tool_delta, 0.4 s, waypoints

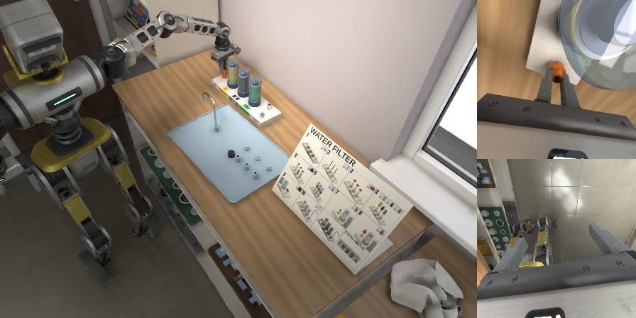R -608 813 582, 0 100 0, -67 0 -74, 110. L -73 1034 1526, 0 100 0, -71 0 -70, 15. Base. Camera 1111, 0 74 67, 100 0 0

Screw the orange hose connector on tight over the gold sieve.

R500500500 L501498501500500594492 B500500500
